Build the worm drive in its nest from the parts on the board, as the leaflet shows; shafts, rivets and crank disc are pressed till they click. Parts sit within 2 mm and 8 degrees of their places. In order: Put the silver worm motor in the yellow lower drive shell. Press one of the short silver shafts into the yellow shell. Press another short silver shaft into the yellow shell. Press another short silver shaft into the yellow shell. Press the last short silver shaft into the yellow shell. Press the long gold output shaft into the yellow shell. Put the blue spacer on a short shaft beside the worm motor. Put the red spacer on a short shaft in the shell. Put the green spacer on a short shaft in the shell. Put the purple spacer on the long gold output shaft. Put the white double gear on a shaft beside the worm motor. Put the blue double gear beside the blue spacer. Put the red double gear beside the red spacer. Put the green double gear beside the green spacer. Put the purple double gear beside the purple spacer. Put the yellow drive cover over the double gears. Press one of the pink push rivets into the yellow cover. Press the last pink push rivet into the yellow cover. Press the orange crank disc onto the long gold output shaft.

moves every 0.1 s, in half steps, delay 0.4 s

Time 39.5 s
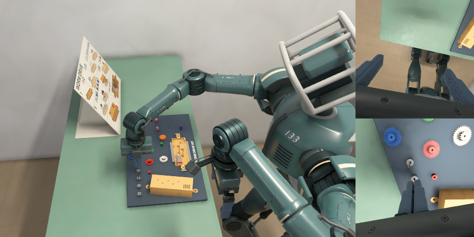C541 R467741466499600501599501511002e520683520 L530681383500600500488500599110e574646326

R584502560
R583502562
R583502562
R580504560
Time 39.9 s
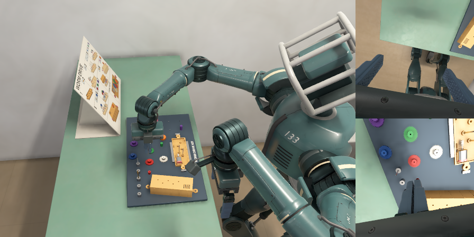C541 R479734474498600501599502512002e525680533 L530681383500600500488500599110e574646326

R569514550
R554526541
R533542524
R513550510
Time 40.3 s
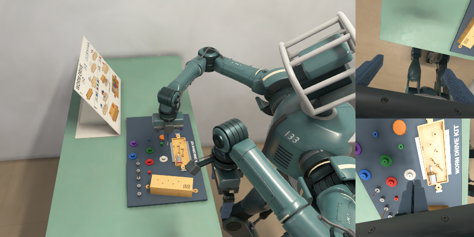C541 R499734489498600501599502512002e540680555 L530681383500600500488500599110e574646326

R502546502
R500536500
R500520500
R500506500
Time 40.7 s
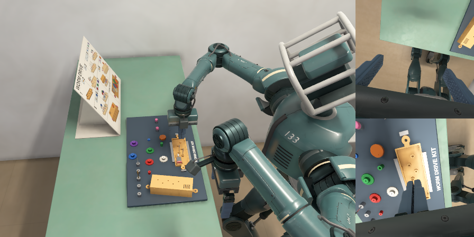C541 R509740496499600501599501512002e546682561 L531681383500600500488500599110e574646326

hold
hold
R500508500
R500514500
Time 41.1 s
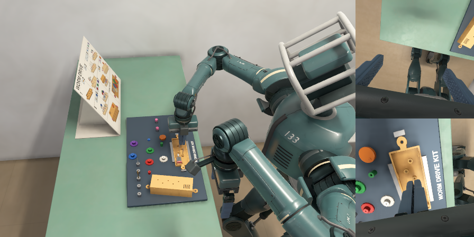C541 R509747496499600501599501512002e546685561 L530681383500600500488500599110e574646326

R500514500
R500512500
Re500496500
hold
